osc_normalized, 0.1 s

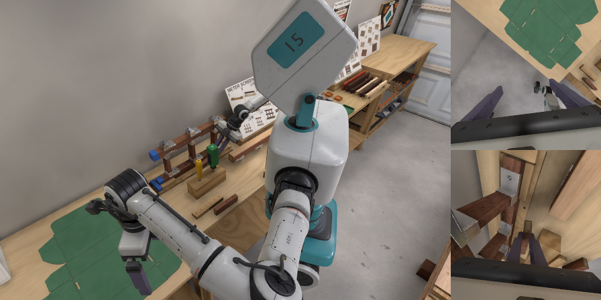R 462 -279 94, 42 37 -83, -89 34 -29, 18. L 346 455 383, 0 0 -100, 33 -94 0, 128. Base. Camera 63 718 1020, 25 -72 -64, -95 -32 -1

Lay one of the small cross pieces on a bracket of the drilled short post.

[0.019, 0.045, 0.096, -0.173, -0.119, 0.103, 1.00, 0.000, 0.000, 0.000, 0.000, 0.000, 0.000, -1.00, 0.000, 0.000, 0.000]
